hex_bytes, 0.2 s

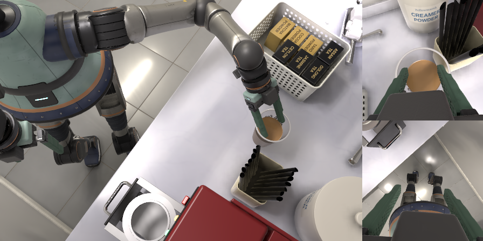R -308 663 160, 0 100 0, -98 0 -20, 80. L 249 810 273, 41 77 -49, -77 0 -64, 54. Camera 1887, 0 94 33, 100 0 0

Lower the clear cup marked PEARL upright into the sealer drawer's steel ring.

80080080080080080000079C9766427CD7FD845499
